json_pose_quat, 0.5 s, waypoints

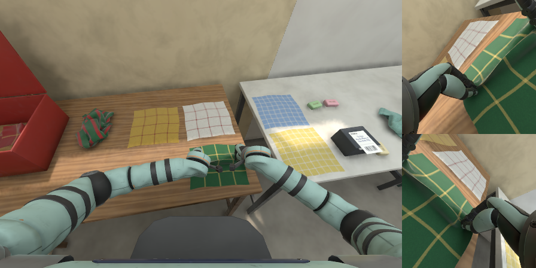R 425 -161 832, 0 0 -100, 100 10 0, 0, tips 12 33 104, 17 36 103, 5 40 105. L 408 10 832, 0 0 -100, -100 -10 0, 0, tips 14 -31 105, 18 -39 104, 3 -41 106. Base. Head 0 52. Camera 84 -1 1475, 59 0 -80, 0 -100 0
{"right": {"position": [0.425, -0.161, 0.832], "rotation": [0.001, -0.672, -0.741, -0.001], "gripper": 0.000, "thumb": [0.012, 0.033, 0.104], "index": [0.017, 0.036, 0.103], "middle": [0.005, 0.040, 0.105]}, "left": {"position": [0.408, 0.010, 0.832], "rotation": [0.001, -0.741, 0.672, 0.001], "gripper": 0.000, "thumb": [0.014, -0.031, 0.105], "index": [0.018, -0.039, 0.104], "middle": [0.003, -0.041, 0.106]}, "base": [0.000, 0.000, 0.000], "head": [0.000, 0.902]}

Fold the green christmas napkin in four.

{"right": {"position": [0.418, -0.159, 0.852], "thumb": [0.016, 0.060, 0.091], "index": [0.015, 0.023, 0.096], "middle": [0.004, 0.030, 0.100]}, "left": {"position": [0.401, 0.012, 0.851], "thumb": [0.017, -0.060, 0.091], "index": [0.015, -0.023, 0.096], "middle": [0.004, -0.031, 0.099]}}
